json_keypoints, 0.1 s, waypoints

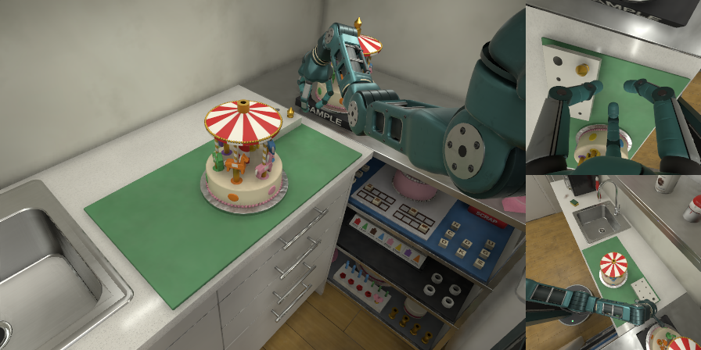R 617 -368 119, 7 -2 -100, -97 24 -7, 37, tips 0 -27 152, 23 13 153, -23 13 153. Base. Camera 60 409 654, 52 -54 -66, -71 -71 2
{"arm": {"points": [609.0, -365.7, 239.2, 644.8, -374.9, 121.5, 589.4, -361.2, 117.5], "thumb": [0.0, -27.1, 152.4], "index": [23.3, 13.5, 152.8], "middle": [-23.1, 13.3, 152.7]}, "base": [0.0, 0.0, 0.000]}

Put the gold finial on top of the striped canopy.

{"arm": {"points": [608.4, -365.1, 240.1, 644.0, -374.4, 122.4, 588.7, -361.1, 118.5], "thumb": [0.0, -27.8, 152.4], "index": [23.0, 13.7, 152.9], "middle": [-22.8, 13.6, 152.8]}, "base": [71.7, 0.0, 0.001]}
